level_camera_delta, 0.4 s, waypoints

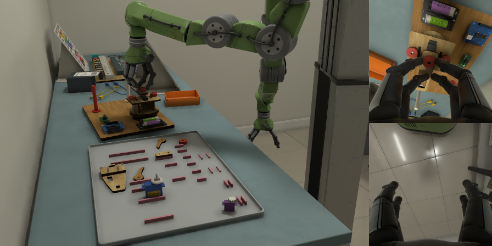R 362 795 1721, 0 100 0, -100 0 -6, 126, tips 18 -74 147, 18 74 147, -18 74 147, -18 -74 147. L -177 364 1334, -5 100 8, -81 0 -59, 19, tips 18 14 146, 18 -21 147, -18 -9 144, -18 8 144. Base. Camera 1314, -1 36 93, 100 3 0

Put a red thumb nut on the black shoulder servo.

R500500500500500500500t500500500i500500500m500500500r500500500 L514500503500603499486t501498499i500506499m500497501r500503501 B500500500
